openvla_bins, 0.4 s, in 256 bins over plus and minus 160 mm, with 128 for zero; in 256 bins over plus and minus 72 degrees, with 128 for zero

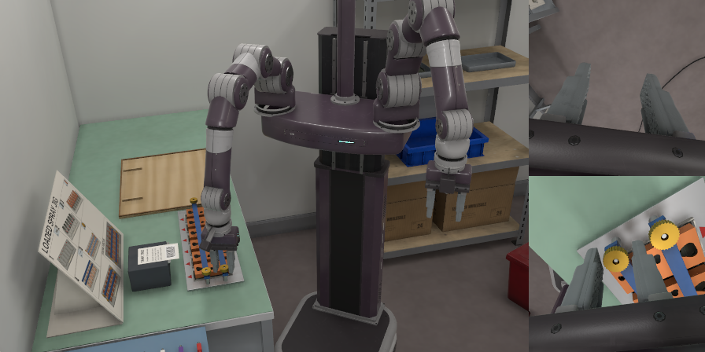R -112 251 1586, 6 87 48, -99 -3 16, 33. L 421 86 1339, 5 87 48, 94 11 -31, 54. Base. Camera 1031, -5 -88 -48

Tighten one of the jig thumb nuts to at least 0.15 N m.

127 109 119 127 122 125 89 96 125 137 125 73 97 97 128 128 128
